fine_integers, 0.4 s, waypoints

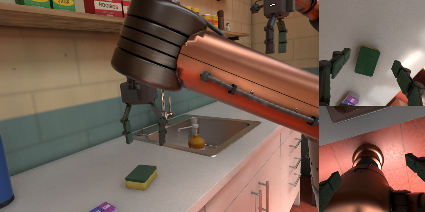R 363 -164 1260, 0 0 -100, 0 -100 0, 138. L 631 243 1032, 2 -6 -100, -93 -37 0, 98. Camera 140 706 1252, 66 -73 -18, -75 -66 -8
36300,-16422,126028,-31402,15,10,13799,63082,24347,103196,25691,-17482,809,9788

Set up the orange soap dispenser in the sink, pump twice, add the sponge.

36293,-16452,126017,-31412,14,-1,13800,61944,28280,101754,25692,-17978,1,9786
